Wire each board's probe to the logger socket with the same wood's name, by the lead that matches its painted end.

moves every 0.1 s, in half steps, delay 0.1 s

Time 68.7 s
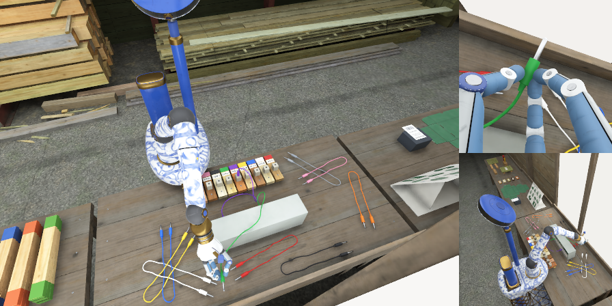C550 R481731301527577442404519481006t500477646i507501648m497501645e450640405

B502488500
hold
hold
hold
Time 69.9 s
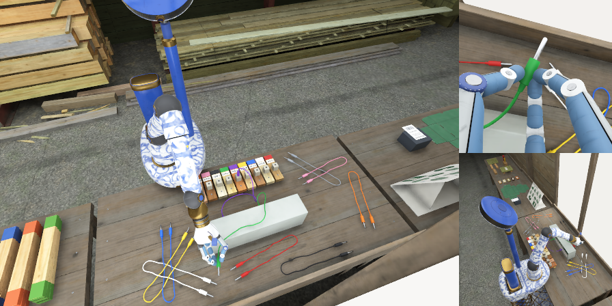C550 R479728317526573437404525489006t500477646i507501648m497501645e439629413

R520486621494524479500t500518491i472487478m522488482
R520484621494524477500
R520484621495528475500
R520486621494530471500m522488483
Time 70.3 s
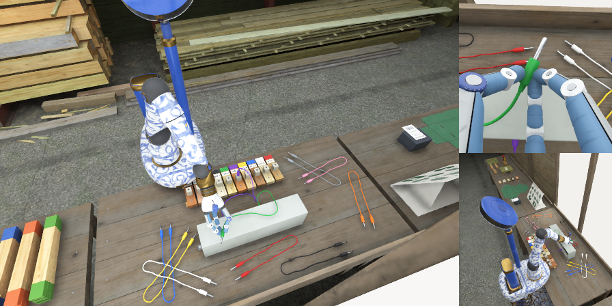C550 R483724343525566429408539504006t500477646i507501648m497501645e430621425

R520486619493532467500
R520484619493536460500
R520484615494538456500t500518492
R519486608495536455500
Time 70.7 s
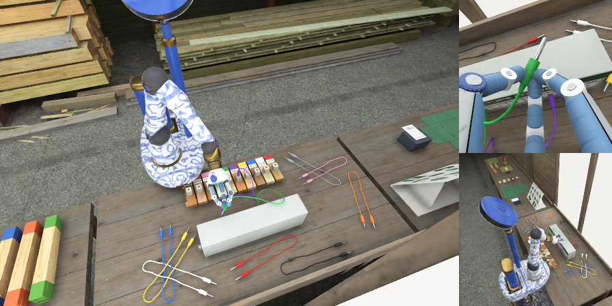C550 R487720370523556420424562522005t500477646i507501648m497501645e429619436

R519488598496536453500
R517490589496534451500
R515490580497532449500
R514490571499532449500
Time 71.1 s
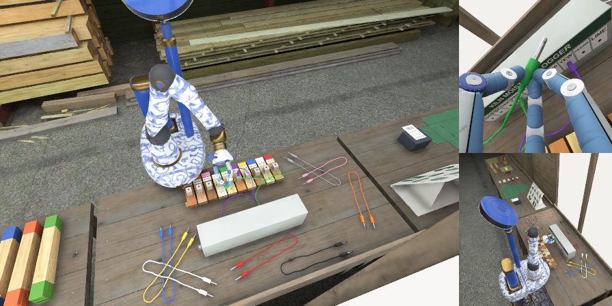C550 R490717391519546413459584535006t500477646i507501648m497501645e435620441

R512492562499532448500
R512494556502530446500
R508494548501528448500
R507494540503528449500
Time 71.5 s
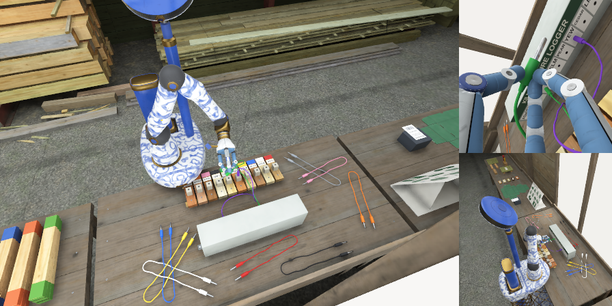C550 R492714406515539409503592540005t500477646i507501648m497501645e442622444

R507496531504528447500
R505496525506528447500
R502496520507526448500
R501498517507526448500
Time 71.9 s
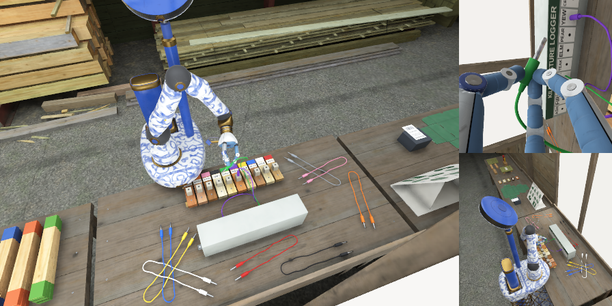C550 R494713413510537408546580537005t500477646i507501648m497501645e446624447

R500502515507526448500
R500504513509526448500
R502506513511528449500
R500510513513528450500
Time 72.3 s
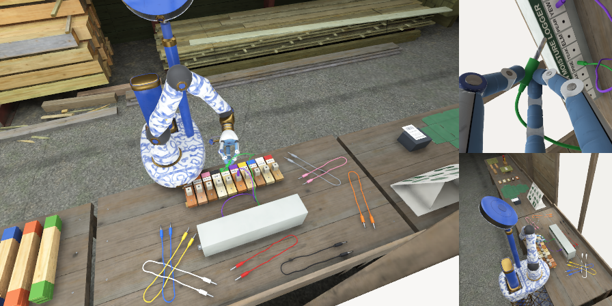C550 R494714417507539408580552529005t500477646i507501648m497501645e447625448

R500518513515528450500
R500526513516528453500
R502544515515526458500
R502564515512522468500
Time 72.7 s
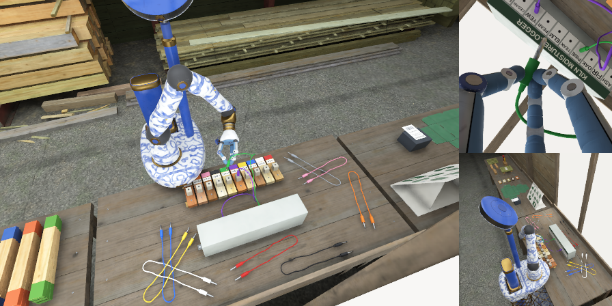C550 R494718420504547412598516513005t500477646i507501648m497501645e448625449

R501574511508512481500
R500574506
R499560504
R501542502
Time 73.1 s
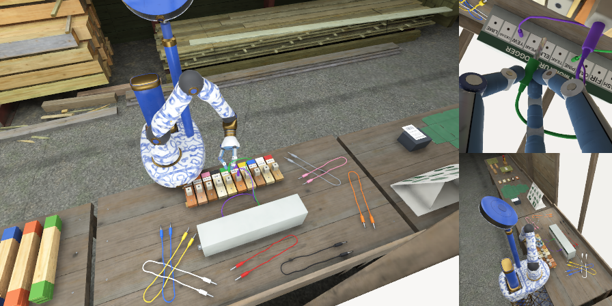C550 R494733422502551414600500503005t500477646i507501648m497501645e459632449

R500520500t500516493i474488481m519490486
Rt500512495i478490485m516492489
R498500499
hold
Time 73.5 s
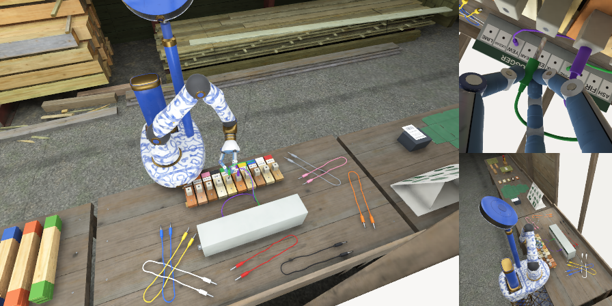C550 R494739422503552414600500503006t500477646i507501648m497501645e463636450

hold
R497502503499500498500
R493506504497500497500
R495510503
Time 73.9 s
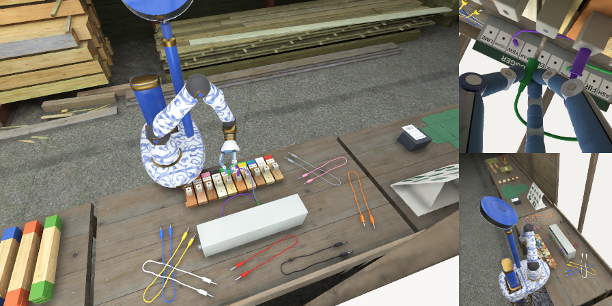C550 R494739423503551414600499503006t500477646i507501648m497501645e463636450

R498512501
R498510499
R498508499
R500504500
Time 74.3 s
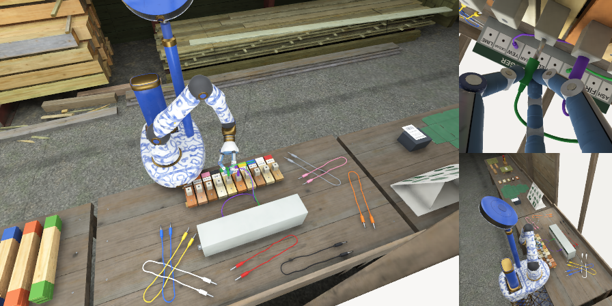C550 R493742423503550414600499503006t500477646i507501648m497501645e465638451

hold
hold
hold
R500508500t500519491i471486477m523488482
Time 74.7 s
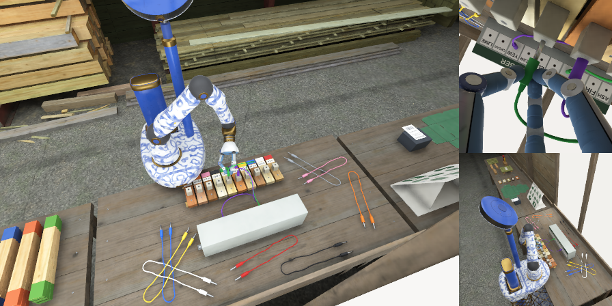C550 R493742423503551414600499503006t500477646i507501648m497501645e465638451

R500518500t500522489i467484473m526486478
R500520500t500523488i467484472m526486477
R500520500
R500520500t500525486i464483467m530484472
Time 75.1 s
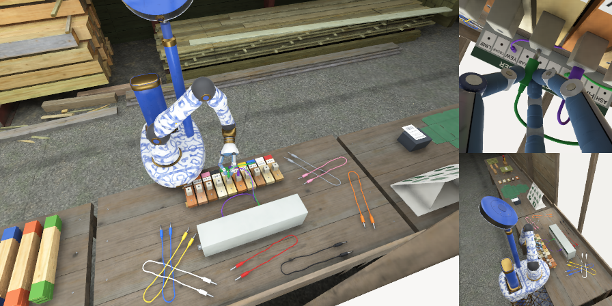C550 R493746423503550414600499503005t500477646i506500648m497501645e468640451

R500520500t500528484i462481462m532482468
R500520500t500530482i460480457m535481463
R500518500
hold
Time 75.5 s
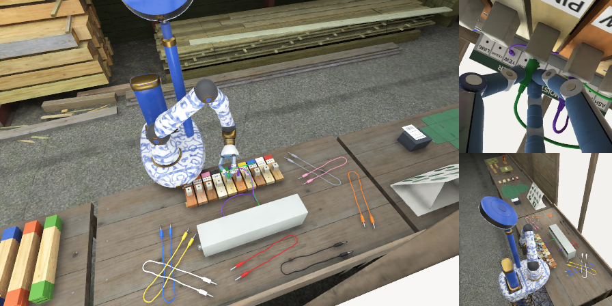C550 R493749423503550413600499503004t500478645i506500648m497500645e470643451

R501508498
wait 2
R501510498
hold
R501502498
R500494500
hold
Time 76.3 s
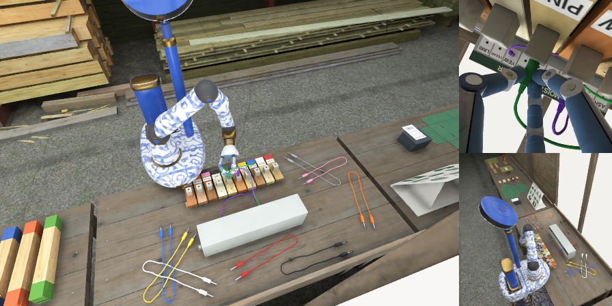C550 R493749423503550414600499503004t500478645i506500648m497501645e470643452

R500496500
hold
hold
Rt500495499i488496491m505498496
Rt500483499i505506500m492505502
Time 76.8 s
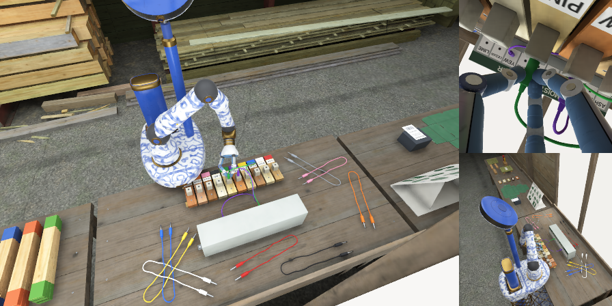C550 R493749423503551414600499503004t500478645i506500648m498501645e470643451

Rt500484498i504506499
Rt500481499i502505499
Rt500493501
Rt500499502
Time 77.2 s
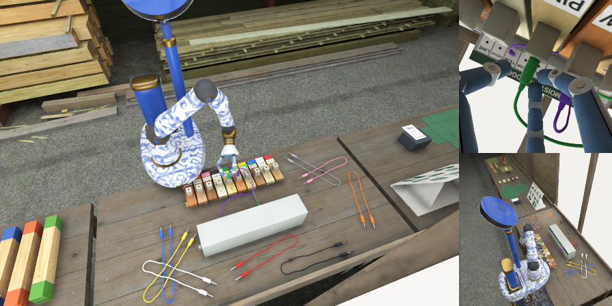C550 R493748423503551414600499503027t500458644i510505647m491505646e470642451

Rt500504502
Rt500503502
hold
hold
hold
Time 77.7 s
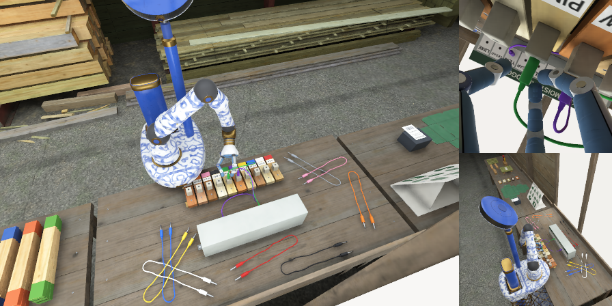C550 R493748423503551414600499503026t500460647i510506646m490505647e470642451

R499478516503502503500
R494452525508506507500
R482426503520510510500
R468408469531516516500
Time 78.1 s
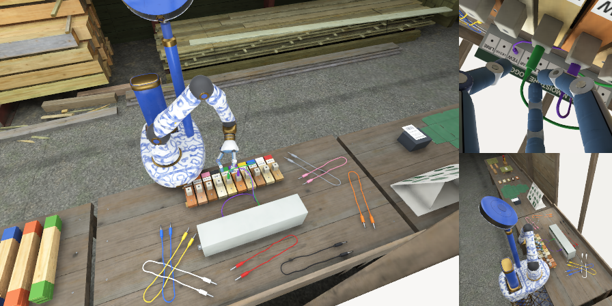C550 R492741427499555416600502500026t500461647i510506646m490505647e466638451

R456408439535522515500
R450422422536524511500
R446444410538526505500
R442462403540528500500
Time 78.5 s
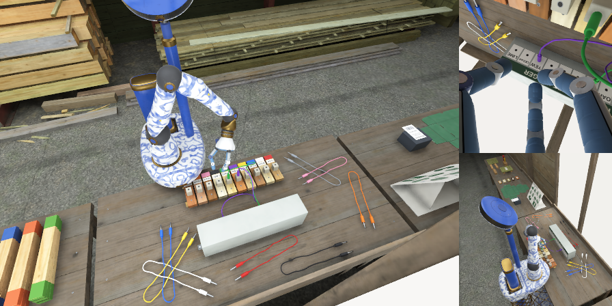C550 R482724413482575436598513487026t500461647i510506646m490506647e439622442

R437478397541528496500
R436490395540528491500
R436498395541528487500
R433500396543526484500
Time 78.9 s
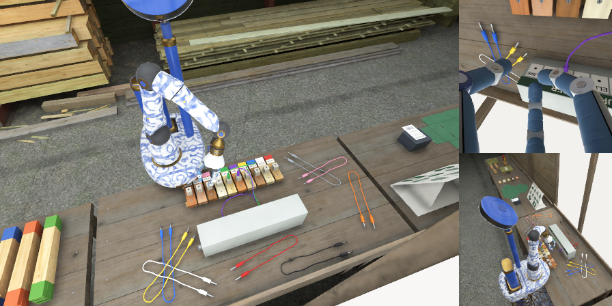C550 R468720391475591468594515471026t500461647i510506646m490506647e423617439

R433502396544522480500
R433508396545518476500
R436528401545516474500
R440550409546512472500
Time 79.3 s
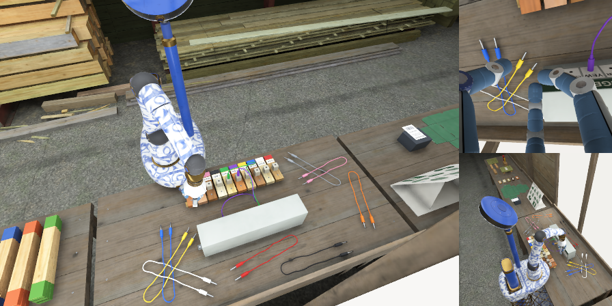C550 R454722369489599505591512460026t500461647i510506646m490506647e421619427

R447572421542508473500
R454590432537504476500
R461600442532502478500
R467604450527500481500
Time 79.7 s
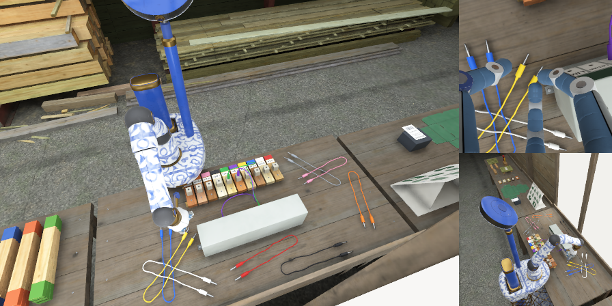C550 R444739353508593536590508458026t500461647i510506646m490506647e419633398

R476592463519498487500
R484576476509498492500
R491556487
R495540494500500500500
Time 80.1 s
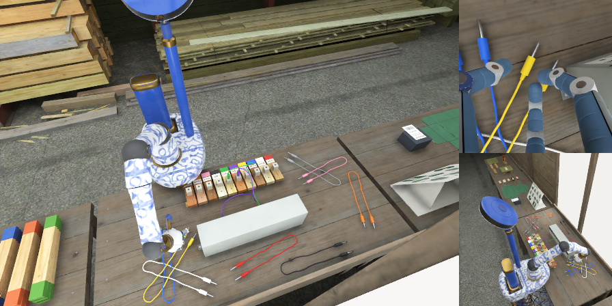C550 R439757346516586547591505459026t500461647i510506646m490506647e414652379

R501520498
hold
hold
hold
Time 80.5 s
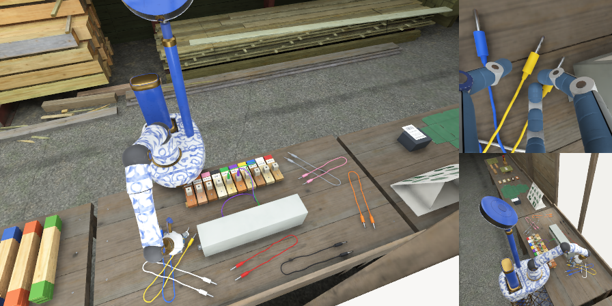C550 R439761345516587547591505459026t500461647i510506646m490506647e414656377

R504518507t500503500i498499500m503499500
R508534515500498500500t500505500i496498500m505498500
R508536515t500505500
R505532510498498499500t500505500i496497500m505497500
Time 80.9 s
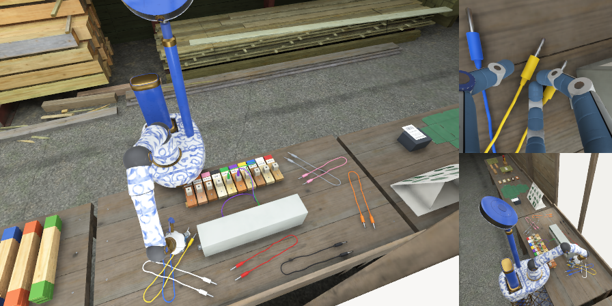C550 R440766347516586548591506460020t500464647i508505647m493505647e415657376

R503524505t500505500i496497500
R501514502t500505500m503498499
R501510502t500506500
Rt500505500
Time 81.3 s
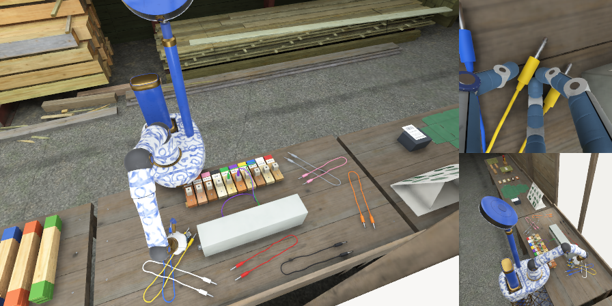C550 R440770348516587547592505460013t500469647i510503649m498501646e415659375

Rt500506500
Rt500506500
R501508502t500507500
Rt500507499
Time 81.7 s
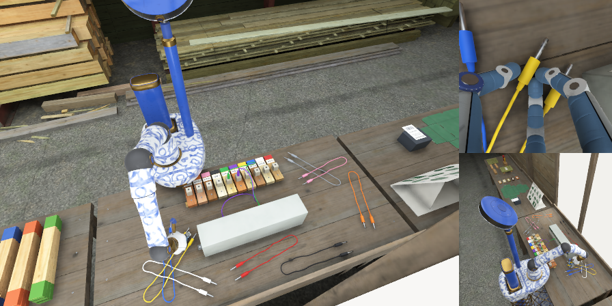C550 R440769348515587547592506461011t500472648i509503649m497502646e416659375

Rt500508499
Rt500508499
Rt500508499
Rt500507497i489496494m504498497
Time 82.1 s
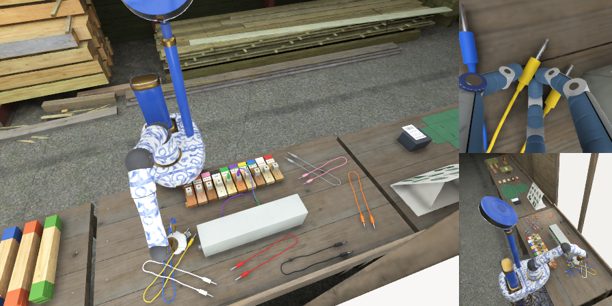C550 R440769348515587547592506461010t500474648i509503649m497502646e416659375

Rt500514494i480490488m513492491
Rt500521490i472486479m521488483
Rt500522489i471486477m523487481
hold
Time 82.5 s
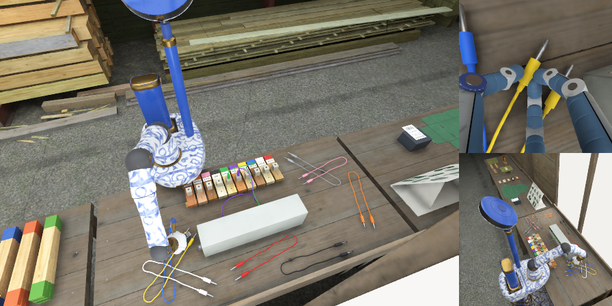C550 R440770348515587548592506461006t500476646i507501648m497500645e416659375

Rt500521490m523488482
hold
hold
R500480500501498498500e504486507
R492456500501494498500
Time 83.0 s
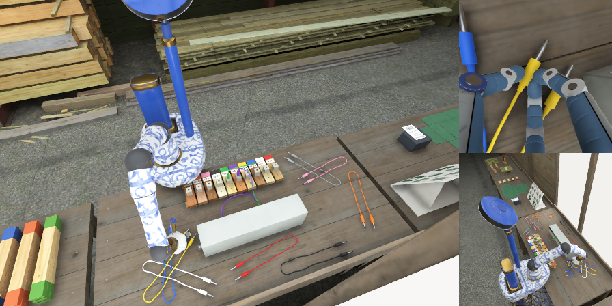C550 R440769348515587548592506461006t500477646i507501648m497500645e415659375

R463444499501476498500t500518492i474488481m520489485
R431450500501460498500t500514494i478490485m516491488
R421470499502450499500t500515494i477490484m518491488
R424492502504446499500t500517492i475488481m520489485
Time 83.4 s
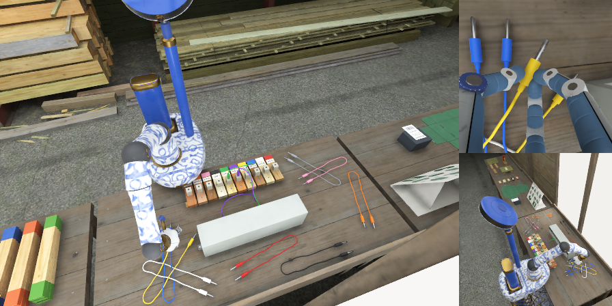C550 R430759348506586550598505481006t500477646i507501648m497501645e414653378

R430502502504446499500t500520491i472487479m522488483
R439502502504446499500i472486477m523487481
R445502502502446499500t500520490
R448502501502446499500
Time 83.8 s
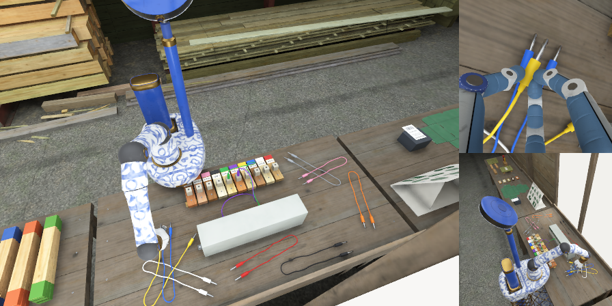C550 R414759349486585551598503522006t500477646i507501648m497501645e411653378

R443502502502446499500
R437502502502446499500
R422504503502446499500
R413508503502450501500
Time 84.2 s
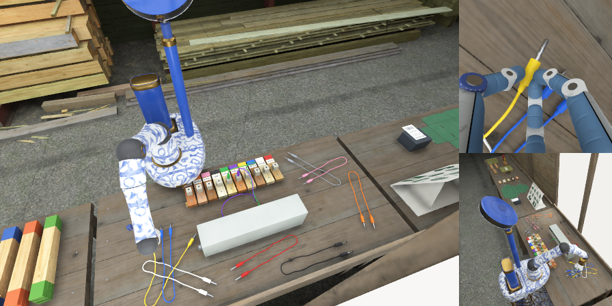C550 R400759349468585543581501559005t500478646i507501648m497501645e410651379

R432526498502464501500
R461546490500480500500
R485546489500492500500
R498534491
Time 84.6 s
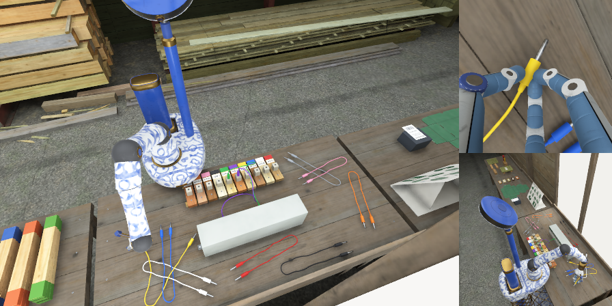C550 R388766347459584535565500576005t500478646i507501648m497501645e406652379

R503518497t500517492i474488481m520489484
Rt500514494i478490485m517491488
R500502500t500515494i477489484m518490487
Rt500517493i475488481m520489485
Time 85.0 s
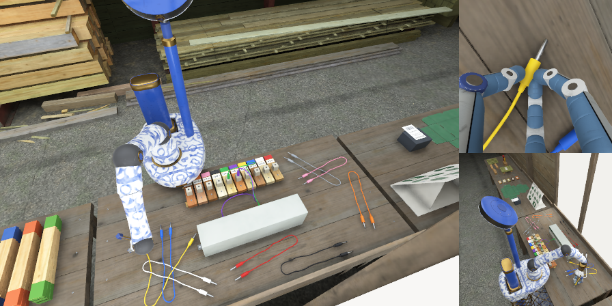C550 R388769346459584535565500576006t500478646i507501648m497501645e407655377

R500500500t500519491i472487478m522487482
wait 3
Rt500516493i476488483m519489486
Rt500507498i489495494m508495495
Rt500499500i501500500m499500500
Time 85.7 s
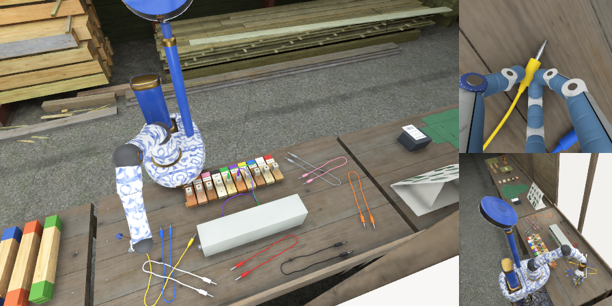C550 R388769346459584535565500576006t500478646i507502648m497501645e407655377

Rt500499500i502500500m498500500
R500502500t500498499i502500499m497500499
Rt500498500i502501499m497501500
Rt500496500i503502499m495502500
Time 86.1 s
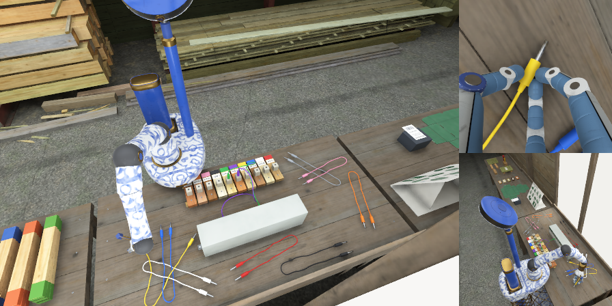C550 R388769346459584535565500576010t500476646i510503649m496503645e407655377

hold
Rt500496500
Rt500497500
Ri499500500m496502502
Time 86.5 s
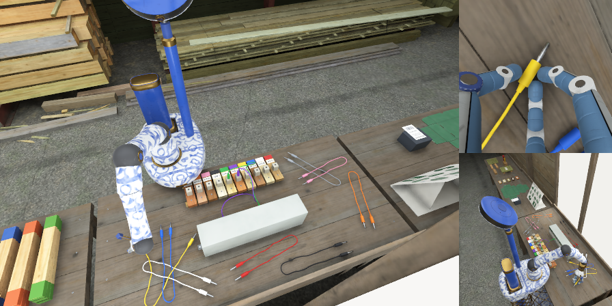C550 R388769346459584535565500576015t500473646i512504648m494503644e407655377

R500500500
R501498498t500501501i505505499m488507503
R509480497500506500500t500508501
R522462496499516502500t500501500i501502498m494503501
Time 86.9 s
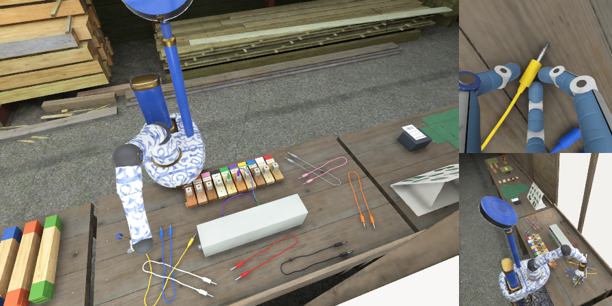C550 R388769346459584535565500576020t500472646i514506647m490506645e406655377

R550460492498534501500t500505498i491496495m507496496
R582470485498550501500t500509495i483491490m516490490
R593480484499560502500t500503501i504503502m496502502
R586486486499564502500t500500502i510506504
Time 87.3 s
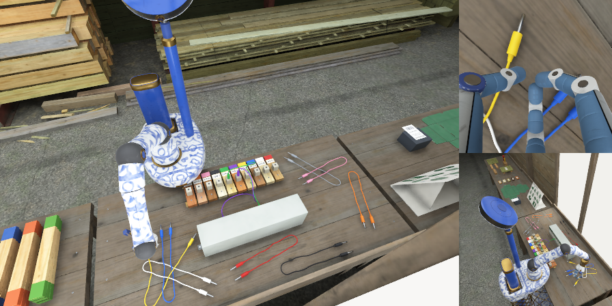C550 R402761344470585544584502554006t500481643i506503641m494503641e409654377

R573488487498566501500t500499503i510507505m490507505
R566490489497566503500
R566492491498568501500
R568492489498566501500
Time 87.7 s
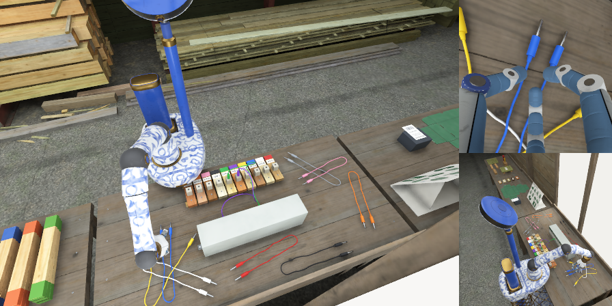C550 R419758342492585552600505507023t500480647i517510647m483510647e412658375

R577488488498564501500
R589488487498562501500
R585496488498550501500
R572508489498534499500
